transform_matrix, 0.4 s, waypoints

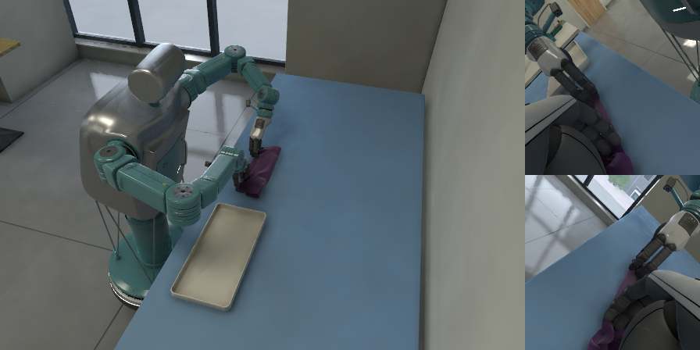R 422 42 21, 0 1 -100, -1 100 1, 42, tips 15 18 124, 21 75 126, 4 76 125. L 422 236 22, 0 0 -100, -1 100 0, 43, tips 15 -18 125, 21 -76 125, 4 -75 125. Base. Camera 859 -1042 1060, -23 72 -66, 95 31 0
right matrix: -1.000 -0.008 -0.001 0.422 -0.008 1.000 0.006 0.042 0.001 0.006 -1.000 0.021; gripper: 0.042; thumb: 0.015 0.018 0.124; index: 0.021 0.075 0.126; middle: 0.004 0.076 0.125
left matrix: -1.000 -0.012 0.004 0.422 -0.012 1.000 -0.002 0.236 -0.004 -0.002 -1.000 0.022; gripper: 0.043; thumb: 0.015 -0.018 0.125; index: 0.021 -0.076 0.125; middle: 0.004 -0.075 0.125
base: 0.000 0.000 0.000

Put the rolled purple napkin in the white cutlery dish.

right matrix: -1.000 -0.008 -0.001 0.397 -0.008 1.000 0.005 0.036 0.001 0.005 -1.000 0.025; gripper: 0.043; thumb: 0.015 0.017 0.124; index: 0.021 0.076 0.125
left matrix: -1.000 -0.013 0.002 0.396 -0.013 1.000 -0.002 0.241 -0.002 -0.002 -1.000 0.026; gripper: 0.044; thumb: 0.015 -0.017 0.125; middle: 0.004 -0.076 0.125
